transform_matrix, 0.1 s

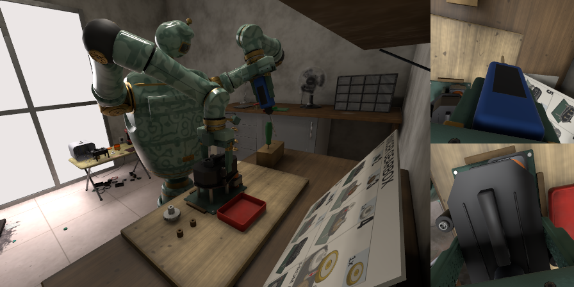R 430 -51 128, -1 -1 -100, 98 21 -1, 83. L 433 180 320, 29 6 -95, 93 19 30, 42. Base. Camera 893 -402 390, -76 57 -31, 62 79 -6
right matrix: -0.208 0.978 -0.010 0.430 0.978 0.208 -0.011 -0.051 -0.009 -0.012 -1.000 0.128; gripper: 0.083
left matrix: -0.200 0.934 0.295 0.433 0.980 0.190 0.064 0.180 0.004 0.302 -0.953 0.320; gripper: 0.042
base: 0.000 0.000 0.000

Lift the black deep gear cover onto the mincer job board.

right matrix: -0.207 0.978 -0.009 0.433 0.978 0.207 -0.012 -0.053 -0.009 -0.012 -1.000 0.168; gripper: 0.073
left matrix: -0.200 0.934 0.296 0.432 0.980 0.190 0.065 0.180 0.004 0.303 -0.953 0.322; gripper: 0.032
